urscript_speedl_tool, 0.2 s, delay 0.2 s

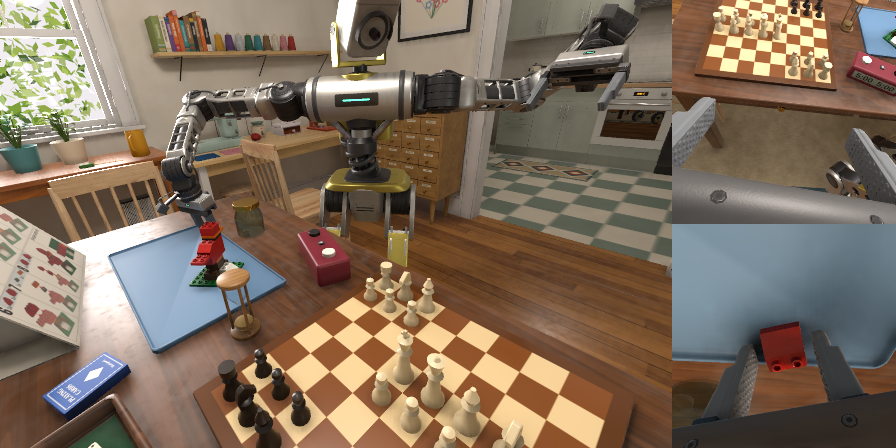R -417 402 846, 11 98 19, -88 0 47, 46. L 438 76 637, -62 61 -49, -59 4 81, 110. Base. Camera 428, -3 43 90, 100 6 0

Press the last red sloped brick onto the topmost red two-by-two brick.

speedl(in_tool([0.000, 0.000, 0.000, 0.00, 0.00, 0.00]), a=5) # right
rq_move(231) # right
speedl(in_tool([0.000, 0.000, 0.000, 0.00, 0.00, 0.00]), a=5) # left
rq_move(0) # left
set_base([0.000, 0.000, 0.00])
